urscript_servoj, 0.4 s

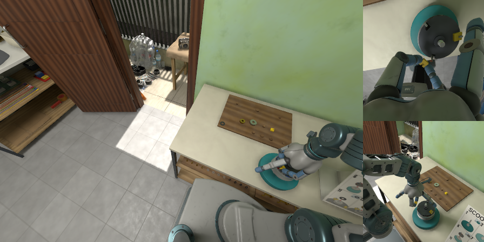R joints 73 -81 -12 140 0 52 154, 338 -127 951, 1 0 -100, -83 -55 -1, 15, tips 0 -16 157, 117 0 144, 0 18 157, -117 0 144. Torso joints 583. Base. Camera 5 192 1543, 51 23 -83, 41 -91 0
servoj([1.2716, -1.4082, -0.2105, 2.4348, 0.0006, 0.9096, 2.6925])
rq_move(231)
set_thumb([0.000, -0.016, 0.157])
set_index([0.117, 0.000, 0.144])
set_middle([0.000, 0.018, 0.157])
set_ring([-0.117, 0.000, 0.144])
set_torso([0.583])
set_base([0.000, 0.000, 0.0000])

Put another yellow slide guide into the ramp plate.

servoj([1.3105, -1.3854, -0.2321, 2.4749, 0.0044, 0.9008, 2.7527])
rq_move(255)
set_thumb([0.000, -0.014, 0.157])
set_middle([0.000, 0.014, 0.156])
set_base([0.000, 0.000, -0.0001])
